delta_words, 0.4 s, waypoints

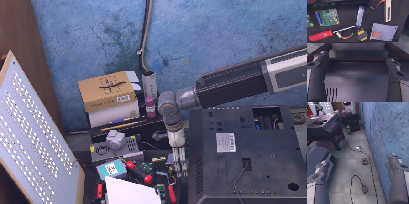R 774 989 1638, -85 52 -5, -1 7 100, 126, tips 0 -75 146, 12 74 147, -12 74 147. L 17 1095 1168, 17 99 -2, 14 -1 99, 126, tips 0 75 146, 12 -74 146, -12 -74 146. Camera 1126, -5 58 81, 100 8 0

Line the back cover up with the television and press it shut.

L left 6 up 40 tipaway 0t500499500i500501500m500501501
